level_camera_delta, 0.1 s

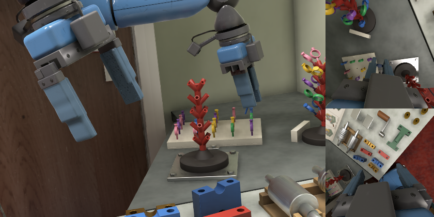R -83 138 581, 34 94 -1, -51 18 -84, 94. L 158 240 978, 20 98 -1, -50 9 -86, 22. Base. Camera 350, -3 24 97, 99 11 0

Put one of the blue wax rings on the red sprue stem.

R499500500500500500500 L479504441508514516499 B500500500
